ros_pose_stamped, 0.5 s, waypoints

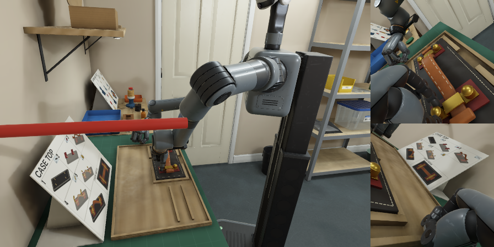R 652 -21 830, 13 40 -91, 29 86 42, 0, tips 35 62 81, 22 20 98, 6 44 75, -13 40 67. L 461 188 865, 2 -4 -100, -43 90 -4, 2, tips 15 -33 123, 25 -60 125, 6 -45 64, -14 -43 57. Base. Camera 218 1036 1440, 15 -91 -38, -98 -19 5
right_pose: {position: {x: 0.6515, y: -0.0207, z: 0.8303}, orientation: {x: 0.159, y: 0.964, z: 0.212, w: 0.035}}
right_gripper: {position: 0.0000}
right_thumb: {thumb_x: 0.0354, thumb_y: 0.0617, thumb_z: 0.0814}
right_index: {index_x: 0.0217, index_y: 0.0203, index_z: 0.0982}
right_middle: {middle_x: 0.0056, middle_y: 0.0439, middle_z: 0.0753}
right_ring: {ring_x: -0.0131, ring_y: 0.0399, ring_z: 0.0671}
left_pose: {position: {x: 0.4606, y: 0.1881, z: 0.8646}, orientation: {x: -0.223, y: 0.975, z: -0.021, w: 0.003}}
left_gripper: {position: 0.0025}
left_thumb: {thumb_x: 0.0152, thumb_y: -0.0332, thumb_z: 0.1233}
left_index: {index_x: 0.0247, index_y: -0.0598, index_z: 0.1247}
left_middle: {middle_x: 0.0056, middle_y: -0.0447, middle_z: 0.0636}
left_ring: {ring_x: -0.0136, ring_y: -0.0429, ring_z: 0.0568}
base: {forward: 0.0000, left: 0.0000, turn_left: 0.000}

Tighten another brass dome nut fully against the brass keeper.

right_pose: {position: {x: 0.6502, y: -0.0194, z: 0.8268}, orientation: {x: 0.159, y: 0.964, z: 0.212, w: 0.034}}
right_gripper: {position: 0.0016}
right_thumb: {thumb_x: 0.0284, thumb_y: 0.0439, thumb_z: 0.0874}
right_index: {index_x: 0.0267, index_y: 0.0796, index_z: 0.1220}
right_middle: {middle_x: 0.0056, middle_y: 0.0439, middle_z: 0.0752}
right_ring: {ring_x: -0.0130, ring_y: 0.0397, ring_z: 0.0677}
left_pose: {position: {x: 0.4618, y: 0.1909, z: 0.8659}, orientation: {x: -0.210, y: 0.978, z: -0.021, w: 0.005}}
left_gripper: {position: 0.0000}
left_thumb: {thumb_x: 0.0210, thumb_y: -0.0623, thumb_z: 0.1112}
left_index: {index_x: 0.0227, index_y: -0.0304, index_z: 0.1098}
left_middle: {middle_x: 0.0056, middle_y: -0.0447, middle_z: 0.0635}
left_ring: {ring_x: -0.0135, ring_y: -0.0430, ring_z: 0.0568}
